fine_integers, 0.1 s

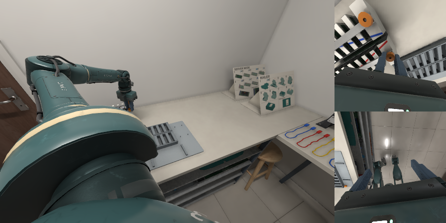R 398 -123 313, 0 0 -100, 0 -100 0, 110. L 235 688 134, 0 0 -100, 53 -84 0, 23. Base. Head 54 36. Camera 81 71 539, 48 65 -59, 81 -59 0
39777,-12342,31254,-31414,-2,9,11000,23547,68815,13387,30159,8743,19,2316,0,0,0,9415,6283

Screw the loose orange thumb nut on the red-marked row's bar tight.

39754,-12359,31271,-31413,-2,2,11000,23397,68802,13390,31340,1913,16,0,-9,2,0,9395,6285
